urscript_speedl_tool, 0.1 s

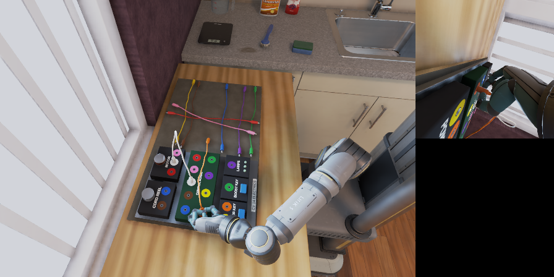R -21 667 265, -19 54 82, -98 -2 -21, 3, tips 13 28 89, 15 50 92, 5 38 53. Base. Camera 1623, 0 79 61, 100 1 0

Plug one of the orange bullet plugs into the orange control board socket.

speedl(in_tool([-0.006, 0.005, -0.059, 0.00, 0.00, 0.00]), a=5)
rq_move(231)
set_thumb([0.005, -0.025, 0.005])
set_index([-0.002, 0.035, -0.005])
set_middle([0.000, -0.005, 0.015])
set_base([0.000, 0.000, 0.00])
